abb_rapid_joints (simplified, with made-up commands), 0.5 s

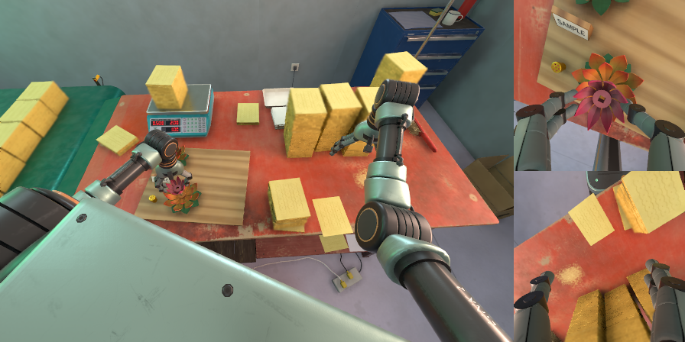R joints 48 -14 61 -10 -110 -83, 627 -118 1064, 0 0 -100, 0 100 0, 126, tips 0 -75 146, 12 74 147, -12 74 147. L joints -10 45 101 38 -95 139, 353 469 914, -10 12 -99, 65 -75 -15, 60, tips 0 39 145, 12 -37 147, -12 -37 147. Torso joints 859. Base. Camera 118 30 1607, 51 21 -84, 38 -92 0
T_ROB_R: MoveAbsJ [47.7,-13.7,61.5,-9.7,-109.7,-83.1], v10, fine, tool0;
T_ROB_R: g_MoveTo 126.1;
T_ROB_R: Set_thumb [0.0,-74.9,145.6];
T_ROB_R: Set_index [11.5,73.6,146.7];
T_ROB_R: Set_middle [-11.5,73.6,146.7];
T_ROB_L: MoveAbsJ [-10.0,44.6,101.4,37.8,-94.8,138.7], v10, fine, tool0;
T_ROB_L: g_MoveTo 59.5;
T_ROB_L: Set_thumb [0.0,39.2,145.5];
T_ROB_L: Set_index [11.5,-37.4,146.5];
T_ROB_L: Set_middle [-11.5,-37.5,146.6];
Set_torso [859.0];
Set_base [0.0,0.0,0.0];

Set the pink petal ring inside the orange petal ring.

T_ROB_R: MoveAbsJ [47.6,-13.7,61.5,-9.8,-109.7,-83.1], v10, fine, tool0;
T_ROB_L: MoveAbsJ [-9.9,43.8,100.6,37.1,-94.3,138.1], v20, fine, tool0;
T_ROB_L: g_MoveTo 44.7;
T_ROB_L: Set_thumb [0.0,25.9,143.5];
T_ROB_L: Set_index [11.5,-27.8,145.3];
T_ROB_L: Set_middle [-11.5,-27.7,145.5];
Set_base [0.0,-0.1,0.0];
